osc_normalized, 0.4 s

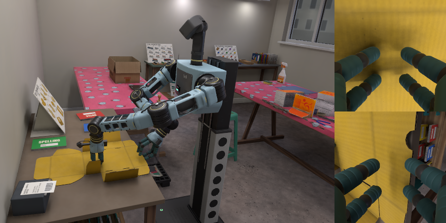R 338 53 37, 66 0 -75, -75 0 -66, 27, tips 18 -19 131, 19 24 132, -19 24 132, -19 -19 131. L 571 33 23, 0 -27 -96, -1 -96 27, 22, tips 19 19 131, 19 -19 131, -19 -19 131, -19 19 131. Base. Camera 704 1252 729, -36 -87 -34, -93 36 6

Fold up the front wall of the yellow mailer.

[0.104, -0.003, 0.199, -0.001, -0.229, -0.010, 0.68, 0.000, 0.000, 0.000, 0.000, -0.026, -0.005, 0.000, -0.028, -0.003, 0.000, 0.000, 0.000, -0.002, 0.000, 0.001, 0.000, 0.000, 0.000, 0.30, 0.000, 0.000, 0.000, 0.000, 0.000, 0.000, 0.000, -0.006, 0.002, 0.000, 0.000, 0.000, 0.000, 0.000, 0.000]
